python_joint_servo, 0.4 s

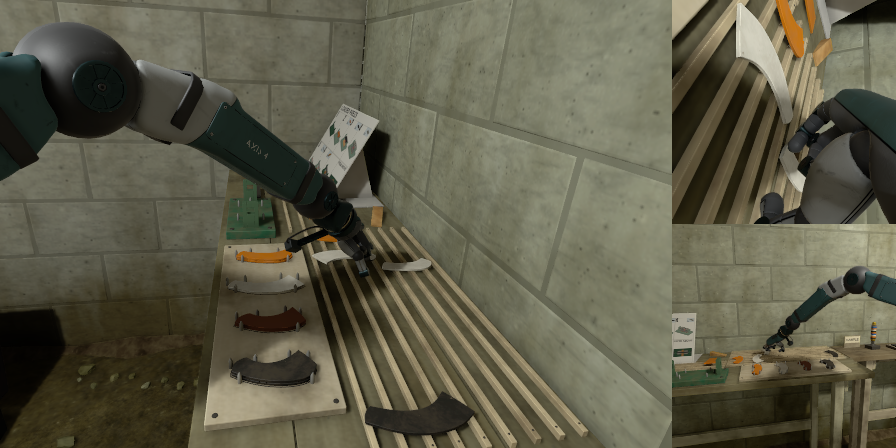R joints 53 59 67 7 -46, 514 -624 37, -16 -51 -84, 95 -30 1, 28, tips 16 17 106, 16 77 107, 6 44 75. Torso joints 566. Base. Camera -179 -396 425, 90 -20 -38, -20 -98 5
arm.servo_j([0.924, 1.025, 1.162, 0.116, -0.807])
arm.gripper.move(0.028)
arm.move_thumb(0.016, 0.017, 0.106)
arm.move_index(0.016, 0.077, 0.107)
arm.move_middle(0.006, 0.044, 0.075)
torso.move(0.566)
base.move(0.000, 0.000, 0.000)

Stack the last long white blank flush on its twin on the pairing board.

arm.servo_j([0.924, 1.023, 1.165, 0.115, -0.807])
arm.move_thumb(0.016, 0.018, 0.107)
base.move(0.087, 0.000, -0.004)
